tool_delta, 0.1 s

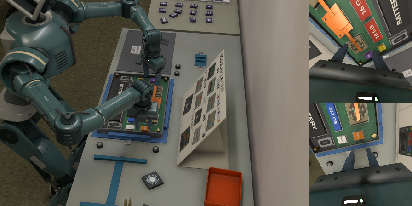R -22 1140 1229, 2 98 18, 100 0 -10, 36. L 10 1139 1531, 0 100 0, -58 0 81, 73. Base. Camera 1220, 1 64 77, 100 -2 0

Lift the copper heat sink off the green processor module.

R556505510500517500500 L527454501501500462500
